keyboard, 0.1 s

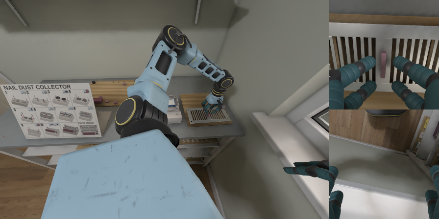R 347 302 8, 0 100 0, -30 0 95, 112, tips 19 -66 131, 19 66 131, -19 66 131, -19 -66 131. L 276 514 444, 0 100 0, -99 0 -10, 21, tips 19 19 131, 19 -18 131, -19 -18 131, -19 18 131. Base. Head 72 49. Camera 577, 0 75 66, 100 0 0

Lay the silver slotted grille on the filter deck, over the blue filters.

-
